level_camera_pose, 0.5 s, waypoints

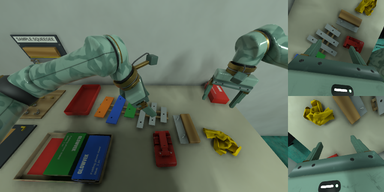R 307 295 269, -5 99 -13, -90 1 44, 90. L 18 268 232, 47 87 11, 21 1 -98, 88. Base. Camera 1237, 0 71 71, 100 0 0
R577574317495599487410501544090 L505567308547587511521501402088 B500500500

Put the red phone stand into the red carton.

R587576328514597478414501449090 L513575299527594479437501422088
